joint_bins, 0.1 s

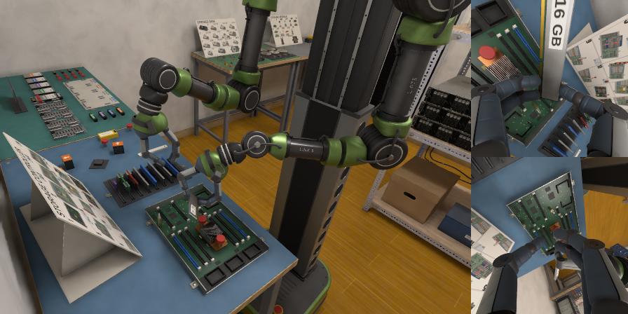R joints 0 1 118 0 -93 -153, 467 -182 217, -18 29 -94, -89 36 28, 13, tips 0 -16 145, 12 15 147, -12 15 147. L joints -45 -11 104 -30 -27 -168, 467 -65 141, 56 -8 -83, 59 -67 46, 24, tips 0 21 129, 12 -20 130, -12 -20 130. Torso joints 786. Base. Camera 829 411 702, -61 -55 -57, -71 71 7

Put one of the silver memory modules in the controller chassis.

128 134 119 138 126 138 26 128 128 128 128 128 128 128 128 128 128 126 129 125 133 126 19 128 128 128 128 128 128 128 128 128 128 128 128 128
